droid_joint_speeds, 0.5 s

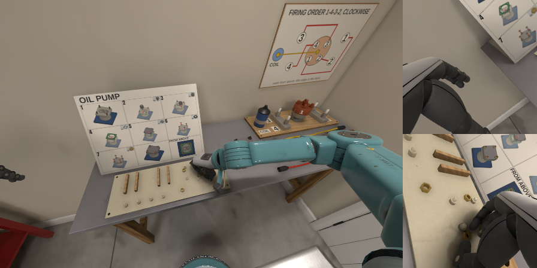R joints 71 46 -86 127 36 -63 50, 428 -90 -4, 0 0 -100, 79 61 0, 12, tips 18 28 107, 18 66 108, 6 44 74. L joints 50 111 -45 134 76 -46 40, 398 410 151, 0 0 -100, -100 0 0, 96, tips 15 12 123, 21 -106 124, 4 -106 125. Torso joints 253. Base. Head -14 44. Camera 169 -20 481, 69 -18 -70, -25 -97 0

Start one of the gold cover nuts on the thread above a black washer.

[0.00, 0.00, 0.00, 0.00, 0.00, 0.00, 0.00, 0.97, 0.000, 0.011, -0.001, 0.001, -0.016, -0.001, 0.000, 0.000, 0.000, 0.00, 0.00, 0.00, 0.00, 0.00, 0.00, 0.00, 0.00, 0.000, 0.000, 0.000, 0.000, 0.000, 0.000, 0.000, 0.000, 0.000, 0.000, 0.000, 0.000, 0.000, 0.00, 0.00]
